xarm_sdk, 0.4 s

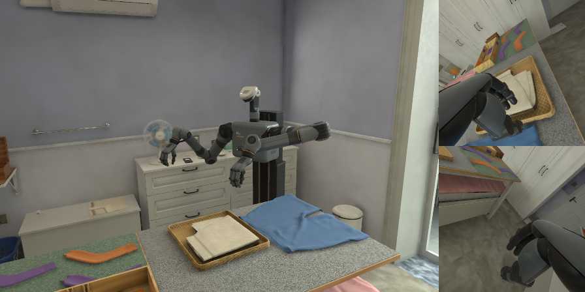R 439 -417 993, 0 0 -100, 100 0 0, 31, tips 16 23 124, 26 71 125, 6 71 125, -15 71 121. L 498 237 1021, -1 -1 -100, -100 0 1, 31, tips 17 -23 123, 26 -70 125, 6 -71 125, -15 -71 121. Base. Camera 1577 1171 1541, -70 -68 -22, -69 72 -3
right.set_servo_cartesian([439.3, -416.6, 993.5, 179.9, 0.0, 90.2])
right.set_gripper_position(278)
right.move_thumb(16.5, 22.9, 123.6)
right.move_index(25.7, 70.7, 124.7)
right.move_middle(5.6, 70.7, 124.5)
right.move_ring(-14.7, 71.2, 120.9)
left.set_servo_cartesian([498.1, 237.2, 1021.1, 179.6, -0.6, -90.3])
left.set_gripper_position(274)
left.move_thumb(17.0, -23.0, 123.5)
left.move_index(25.7, -70.4, 124.7)
left.move_middle(5.6, -70.6, 124.7)
left.move_ring(-14.7, -71.1, 120.8)
base.move(0.0, 0.0, 0.0)

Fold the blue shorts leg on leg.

right.set_servo_cartesian([438.9, -416.6, 993.7, 179.9, 0.0, 90.2])
right.set_gripper_position(276)
right.move_thumb(17.2, 22.5, 123.5)
right.move_index(25.6, 71.5, 124.5)
right.move_middle(5.6, 71.5, 124.5)
right.move_ring(-14.6, 70.4, 121.1)
left.set_servo_cartesian([497.7, 236.9, 1021.5, 179.6, -0.6, -90.3])
left.move_thumb(17.2, -22.3, 123.6)
left.move_index(25.7, -70.3, 124.7)
left.move_middle(5.6, -69.9, 124.4)
left.move_ring(-14.3, -71.4, 120.7)
base.move(2.8, 0.1, 3.1)
